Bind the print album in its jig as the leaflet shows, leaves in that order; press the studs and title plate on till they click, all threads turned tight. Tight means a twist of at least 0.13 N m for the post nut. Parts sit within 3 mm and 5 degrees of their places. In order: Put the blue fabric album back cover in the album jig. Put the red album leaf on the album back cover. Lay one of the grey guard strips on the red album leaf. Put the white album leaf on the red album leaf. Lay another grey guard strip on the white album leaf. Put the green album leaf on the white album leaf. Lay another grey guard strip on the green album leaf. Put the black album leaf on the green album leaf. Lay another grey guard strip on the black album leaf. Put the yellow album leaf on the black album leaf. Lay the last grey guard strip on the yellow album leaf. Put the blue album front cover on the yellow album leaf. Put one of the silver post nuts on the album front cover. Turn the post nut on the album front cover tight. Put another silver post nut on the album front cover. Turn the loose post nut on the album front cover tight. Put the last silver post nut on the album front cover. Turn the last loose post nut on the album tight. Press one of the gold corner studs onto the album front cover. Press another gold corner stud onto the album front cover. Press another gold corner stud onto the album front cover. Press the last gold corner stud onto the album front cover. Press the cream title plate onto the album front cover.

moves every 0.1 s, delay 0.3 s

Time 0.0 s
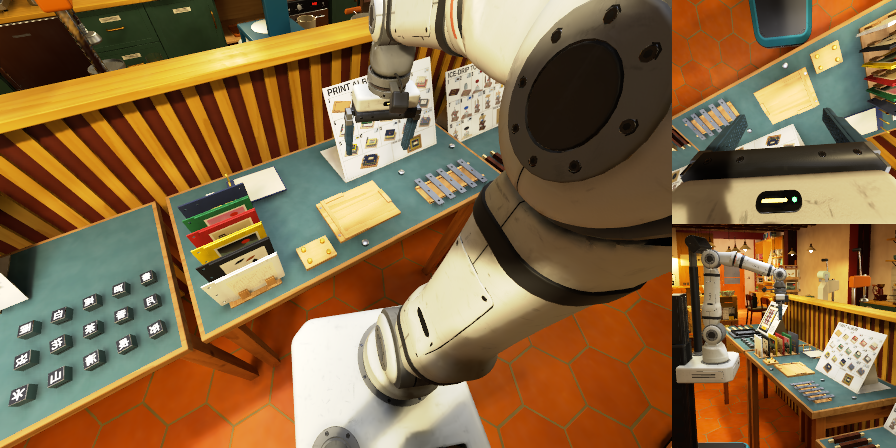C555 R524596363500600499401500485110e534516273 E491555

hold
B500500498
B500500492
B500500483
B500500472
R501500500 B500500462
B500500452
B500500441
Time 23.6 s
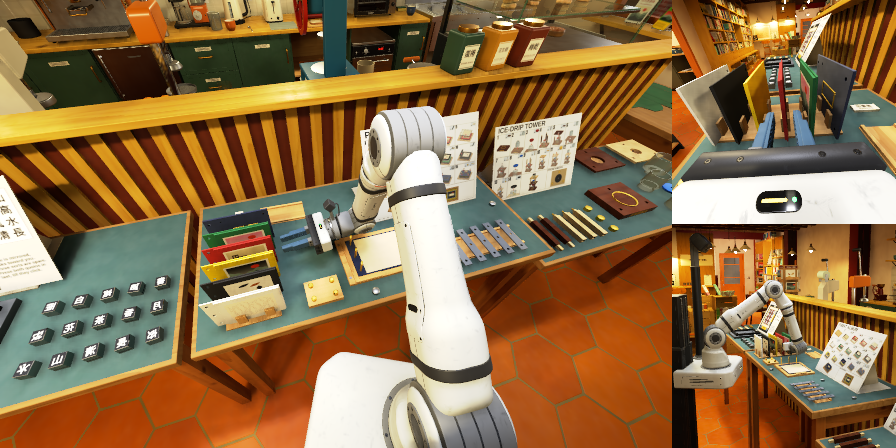C549 R464651360405514472472500596026e528558338 E509549

R482502494
R483502494
R485502495
R491501497
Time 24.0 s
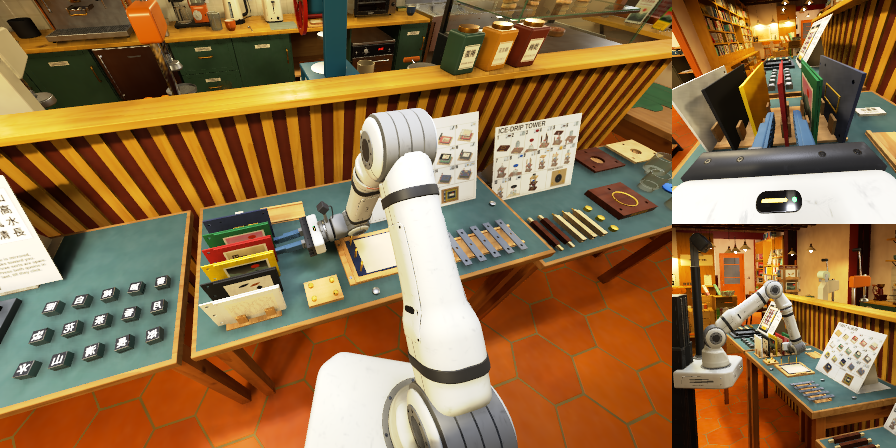C549 R459652358405513472472500596026e524559338 E509549

hold
hold
R500500500500500500474
hold
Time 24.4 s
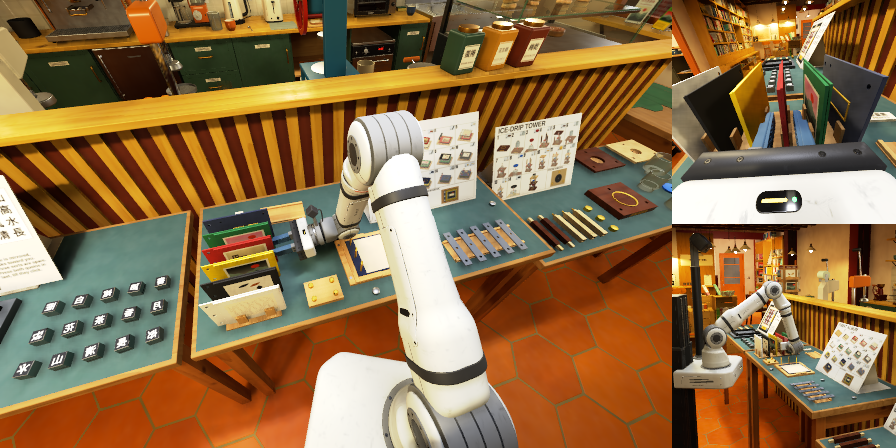C549 R453652356405513472472500596026e520559337 E509549

hold
hold
hold
hold
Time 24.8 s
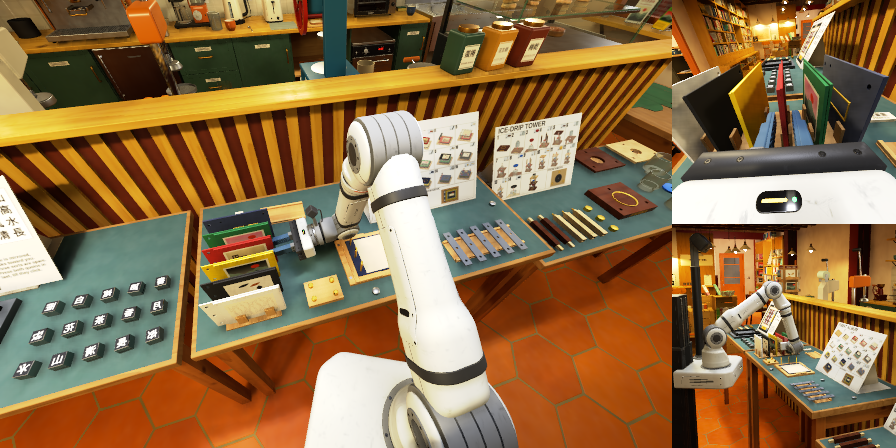C549 R452652356405513472472500596018e520559337 E509549

hold
hold
R500490500
R500480500
R500474499
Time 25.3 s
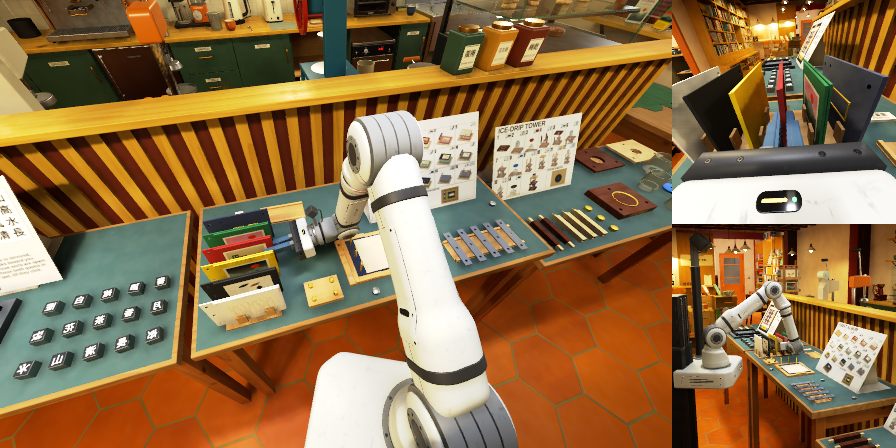C549 R452652356405513472472500596006e520559337 E509549

R501471500
R506462502
R515456504
R531461509
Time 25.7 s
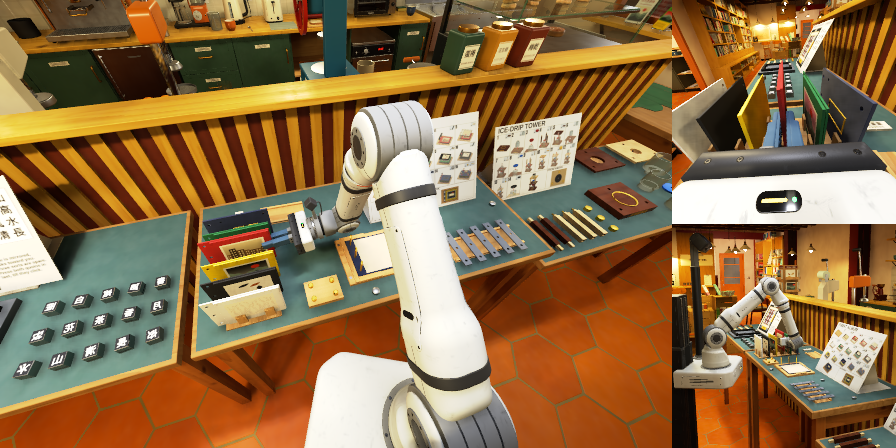C549 R452644356405513472472500596006e521554333 E509549

R546472514
R557485518
R562494518
R563497519
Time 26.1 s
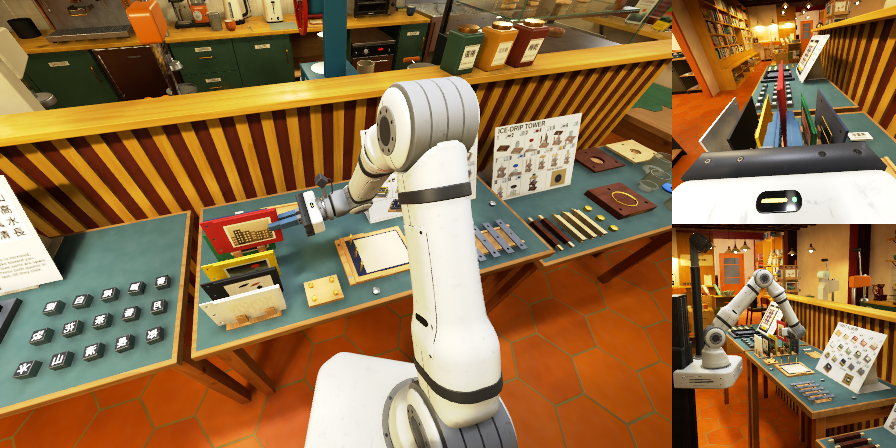C549 R462627359405514472472500596006e528543325 E509549

R562495518499499500500
R553490513493500498500
R543488507485501496500
R538497504474501493500
